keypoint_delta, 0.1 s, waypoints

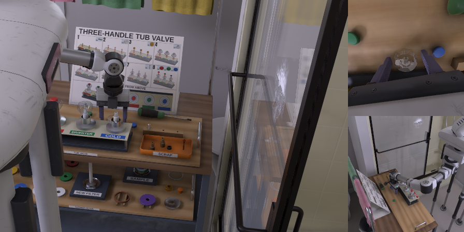R -162 828 1306, -1 100 -1, 100 1 5, 68. Base. Camera 1700, 3 52 85, 100 -7 0

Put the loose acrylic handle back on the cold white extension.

R500499499527501503475501501 B501499500
